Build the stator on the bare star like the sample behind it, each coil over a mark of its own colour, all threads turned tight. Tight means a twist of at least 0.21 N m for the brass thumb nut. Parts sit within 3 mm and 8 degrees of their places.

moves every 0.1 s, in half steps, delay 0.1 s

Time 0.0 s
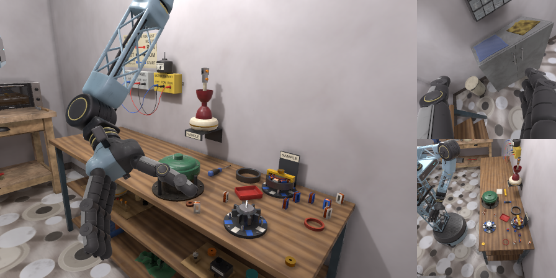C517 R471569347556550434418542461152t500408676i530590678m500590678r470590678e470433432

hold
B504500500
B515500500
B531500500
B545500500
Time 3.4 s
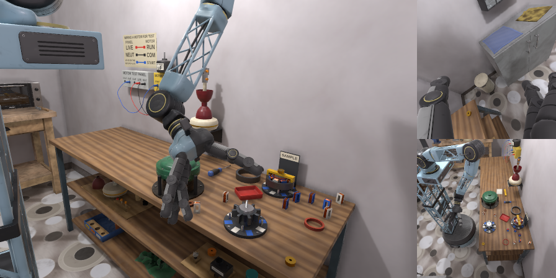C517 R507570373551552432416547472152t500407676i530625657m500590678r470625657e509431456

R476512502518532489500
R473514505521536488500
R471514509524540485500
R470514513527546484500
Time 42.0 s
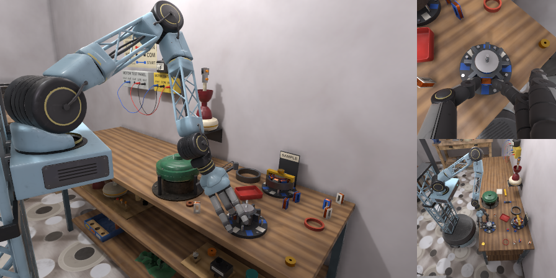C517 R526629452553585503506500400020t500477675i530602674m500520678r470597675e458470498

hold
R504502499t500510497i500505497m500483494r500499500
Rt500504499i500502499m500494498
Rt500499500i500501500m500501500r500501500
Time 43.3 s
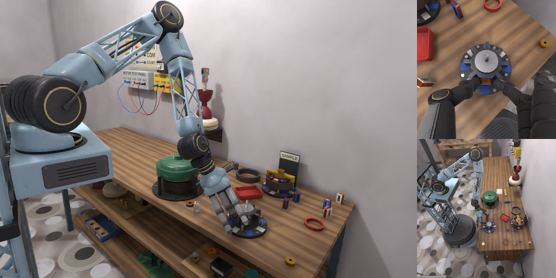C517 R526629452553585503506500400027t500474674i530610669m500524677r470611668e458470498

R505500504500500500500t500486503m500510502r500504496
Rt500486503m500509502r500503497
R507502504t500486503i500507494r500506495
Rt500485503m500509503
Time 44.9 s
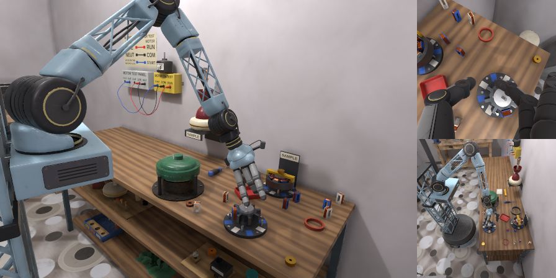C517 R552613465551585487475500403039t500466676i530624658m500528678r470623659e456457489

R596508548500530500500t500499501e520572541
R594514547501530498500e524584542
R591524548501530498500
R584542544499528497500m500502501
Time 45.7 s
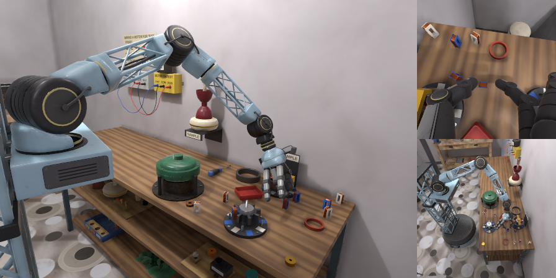C517 R586624482542585468441499420037t500469676i530624657m500529678r470625657e468491501

R500510500
hold
R499500497500500500500
hold
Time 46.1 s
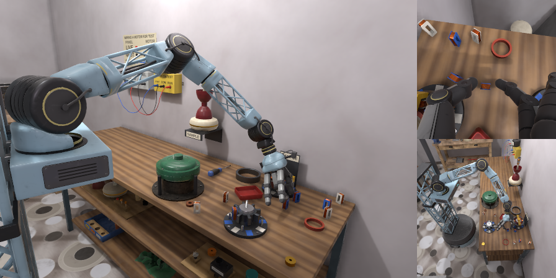C517 R587628482543585468440500420037t500469676i530624657m500529678r470625657e468495504

hold
R500498500
hold
hold
R500510500500502500500
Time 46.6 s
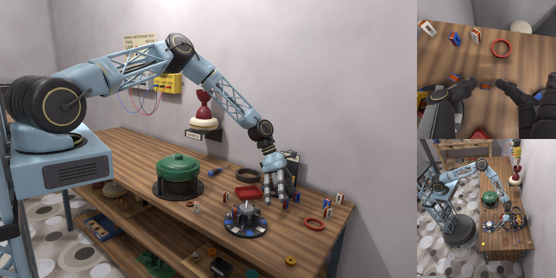C517 R586628482543585468440500420037t500469676i530624657m500529678r470625657e468495504

R500522500e498530512
R499534502500502500500e497540516
R499536502t500501500m500498500e498536512
R500528500t500505500m500494500
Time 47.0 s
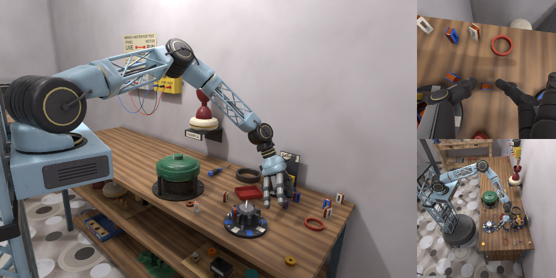C517 R586633482542585468439500421037t500469676i530624657m500529678r470625657e468500505

R501518498
R500506500t500504500m500494500
Rt500504500m500495500
Rt500504500m500496500
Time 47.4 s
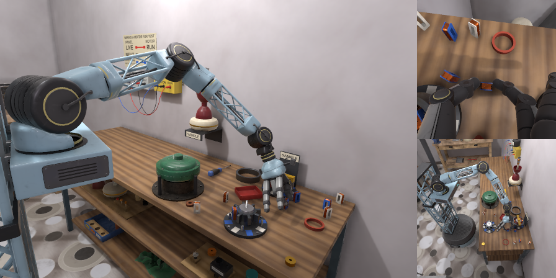C517 R586636482542585468439500421026t500474676i530624657m500523678r470625657e468504506

Rt500500501m500498499
Rt500508497i500497502m500485494r500496503
R500498500t500517493i500494505m500473488r500493506
R501482498t500520492i500493506m500471487r500493506
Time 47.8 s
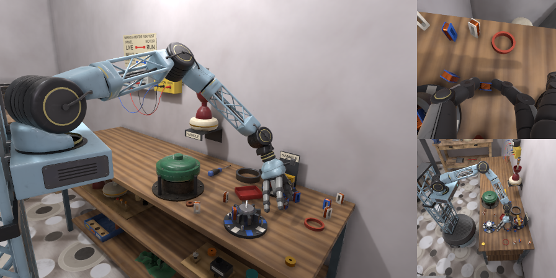C517 R586636482542585468439500421021t500475676i530622659m500520677r470622659e468503506

R497460497500498500500t500518493i500492506m500473488r500492506
R484436486499490497500i500492506r500492506
R468424470497478497500i500492506r500492505
R447438450496464494500i500492505m500474489r500492505
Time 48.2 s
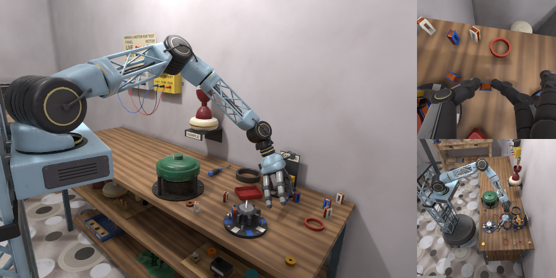C517 R585629481543584469441500419020t500476675i530614665m500519677r470614665e466497505

R432466434496454494500t500517494i500492505r500492505
R422496425494450494500i500492505r500492505
R424508427496450492500i500492505m500475489r500492505
R425524428496450492500t500516494i500494503r500492504e544452435
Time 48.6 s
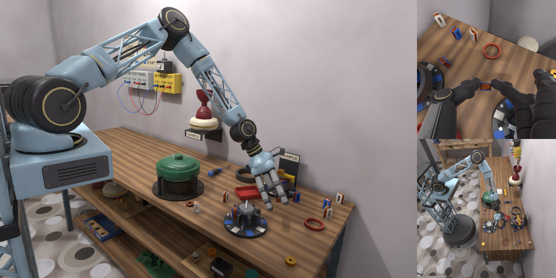C517 R571621467556581482472499404020t500476675i530603673m500519677r470603672e463475497

R429532431498452493500e550480445
R440534446500460494500
R458526462501472496500i500497501m500476490r500497501
R480516478501484498500
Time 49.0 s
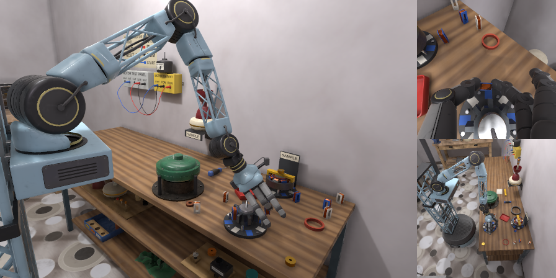C517 R558627456564577500502498400020t500476675i530598675m500519677r470596676e472469487

hold
R500500500
Ri500499501
hold
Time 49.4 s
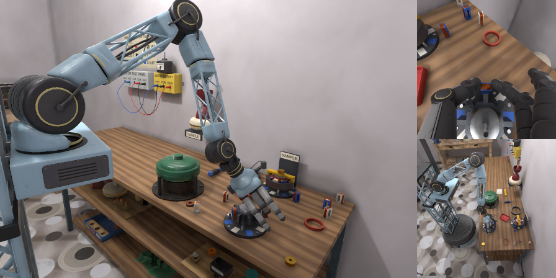C517 R556628454564577503507498400020t500476675i530596676m500519677r470594676e475470484

hold
Ri500499500
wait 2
R496498499501500498500
R491498497501498496500
R488500498
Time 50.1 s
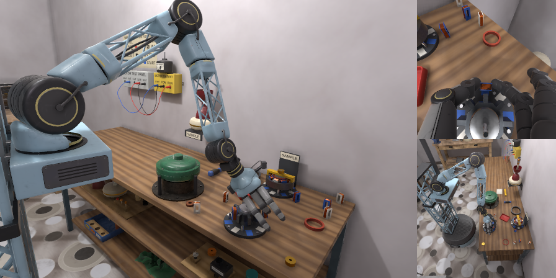C517 R556628454564576503507498400020t500476675i530594676m500519677r470594676e475470485

R490500499
R492500499
R494502498
R496506499501500503500
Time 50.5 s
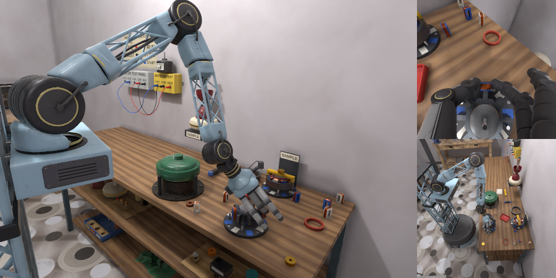C517 R554628454565576504508499400020t500476675i530594676m500519677r470594676e475471485

R498510499501500504500
R500508500501500509500
R500504500499500515500
R500500500499500521500
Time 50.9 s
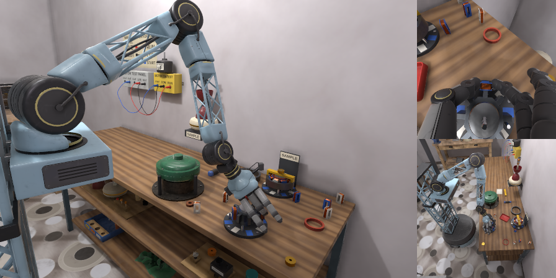C517 R554629454563577504508499400020t500476675i530594676m500520677r470594676e476470483

R498500499499500521500
R500498500499500515500
hold
hold
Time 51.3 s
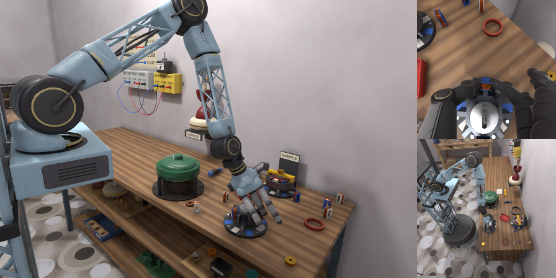C517 R554629453553585504507499400020t500476675i530594676m500520677r470594676e480464474

R500500500
hold
R496500499
R490500499e492504512
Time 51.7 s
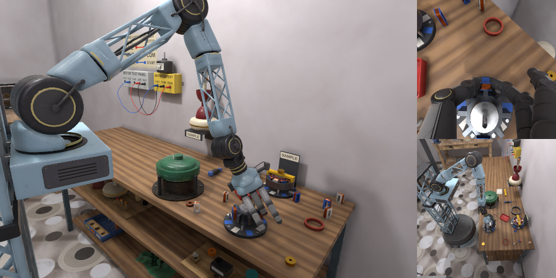C517 R554629454553585503508499400020t500476675i530594676m500520677r470594676e480463473

R485500499e488502515
R485500499e490502511
R487500500e494500506
Re497500503
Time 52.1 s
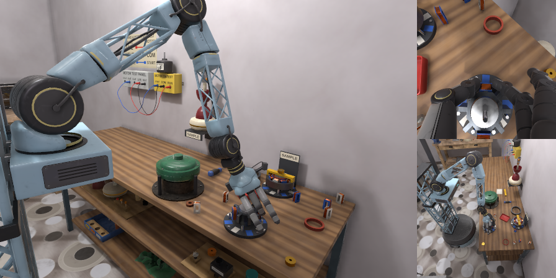C517 R552629453553585504508499400020t500476675i530594676m500520677r470594676e478464475

hold
R494502500
Rt500508498m500488496
R495502502t500500499m500499500
R496502501t500499500m500501500
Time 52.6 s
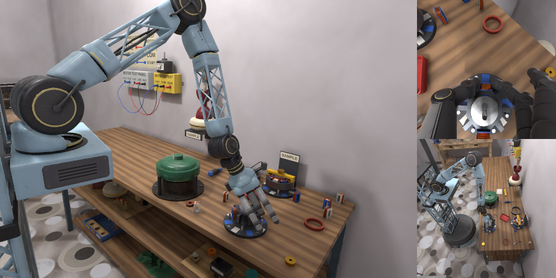C517 R551629453553585504507500400020t500477675i530594676m500520678r470594676e478463475

Rt500499500
Rt500498500m500500499
Rt500498500m500501499
Rt500494500i500502499m500505500r500502499
Rt500490500i500515492m500509500r500515492
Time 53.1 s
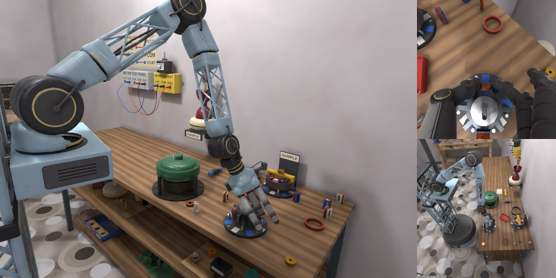C517 R551629453553585504507500400023t500476675i530594676m500522678r470594676e478463475

Rt500489501i500520489r500520489
Rt500488501i500520488r500520488
Rt500488502i500515489m500501501r500515489
Rt500488502i500510492r500510492
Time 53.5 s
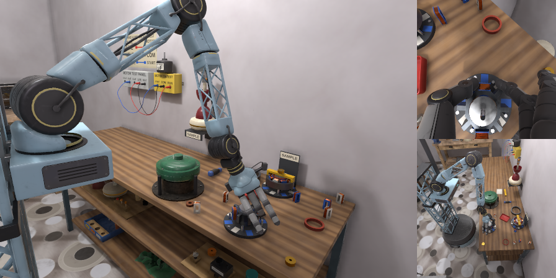C517 R551629452553585503507500400035t500472674i530614666m500530678r470613666e479463475

Rt500488502m500499500r500506495
Rt500487503i500505496r500504497
R494504511t500487503
R494504511t500486503
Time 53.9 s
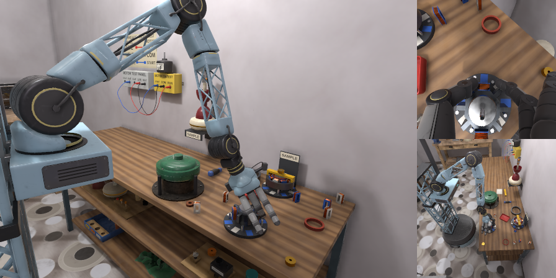C517 R551629452553585503507500400036t500470674i530623659m500530678r470623658e479463475

R496494511498496499500i500502498
R502474513t500485502
R525466519498490499500t500487502
R562470521501484498500t500499500i500503497
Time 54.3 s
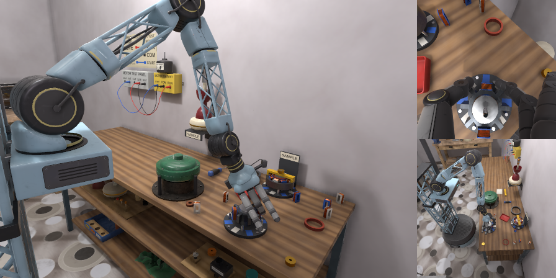C517 R551626454553585504508499400047t500459677i530623659m500529678r470625657e477461474

R592486527501478496500t500509499
R603494531501478496500t500511499e550510447
R600496534501476496500t500509499e552516446
R600498534503476497500e555520439
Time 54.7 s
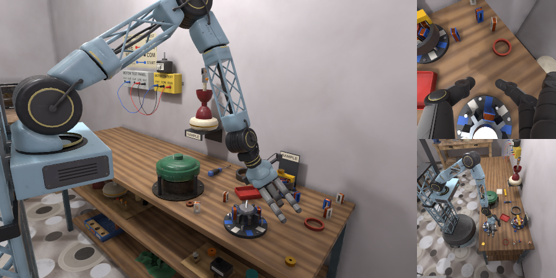C517 R569622460554584511522499403041t500465677i530622659m500529678r470625657e483460465

R601502533503476497500e558524429
R601502533503476497500e561528420
R598504534504476495500e563532414
R595508533504476495500e565540408
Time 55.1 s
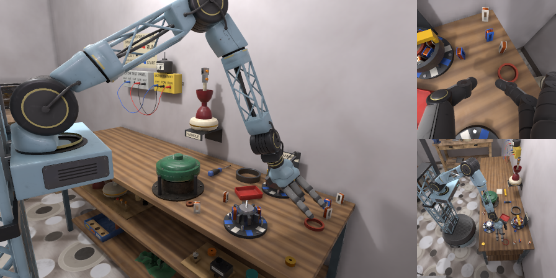C517 R589623467553582521538499408038t500468676i530622659m500529678r470625657e494464452

R587510530503478497500e562546405
R574510525503482497500e554546411
R564508522505486498500e546546414
R558510522505486498500e545552406
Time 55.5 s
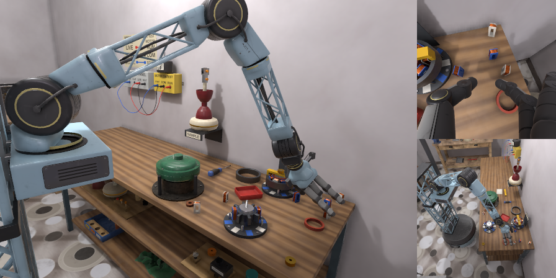C517 R606624473551581529551499414038t500468676i530622659m500529678r470625657e506473434

R552512520503486499500e544560390
R549510517503488499500e544570380
R549506517503488497500e537580380
R547506518505488498500e532588395
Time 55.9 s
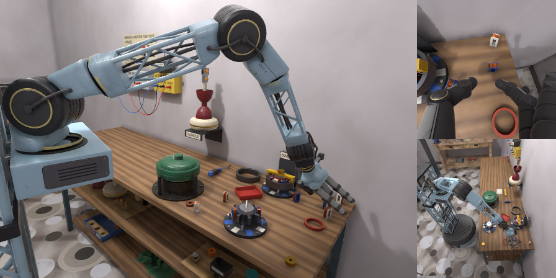C517 R617626477549580534558499418038t500468676i530622659m500529678r470625657e515485414

R544510519504488499500
R544508519504488499500
R532506511
hold
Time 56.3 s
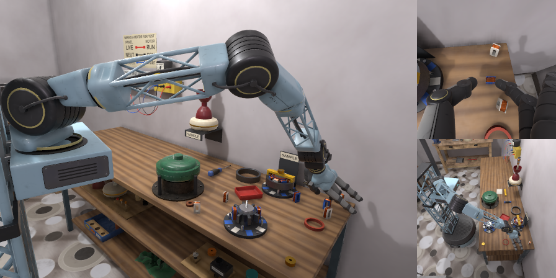C517 R626628480547579539564500423038t500468676i530622659m500529678r470625657e521503395

hold
hold
hold
hold
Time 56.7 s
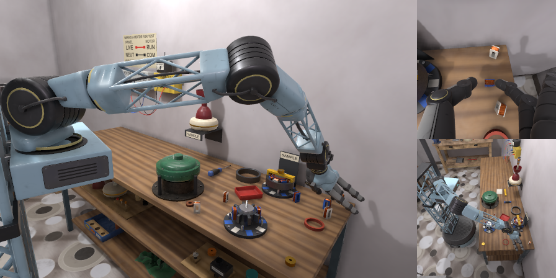C517 R627628480547579540564500423038t500468676i530622659m500529678r470625657e521507393

hold
R504508495500496500500
R510518489500492500500
R509532486
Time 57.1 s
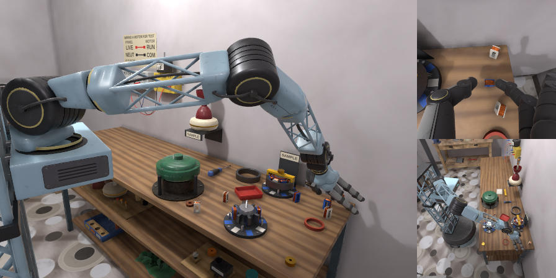C517 R627629479546579540566500424038t500468676i530622659m500529678r470625657e521508392

R504536493t500502500i500502498m500499500
R499530502t500506500m500495500
R500520500m500492500
Rt500506500i500503497m500496500
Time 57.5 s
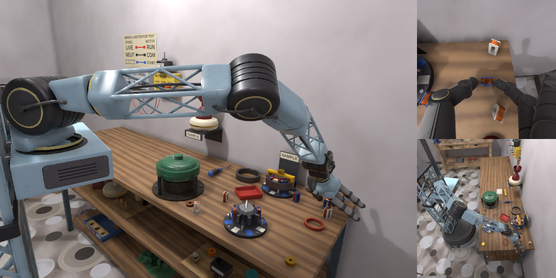C517 R629635478546579541567500426032t500471676i530621660m500527678r470625657e522516390

Rt500506500m500495500
Rt500503499m500497499
R499500502t500511496i500501499m500483494r500497502
Rt500519492i500498502m500470487r500494505
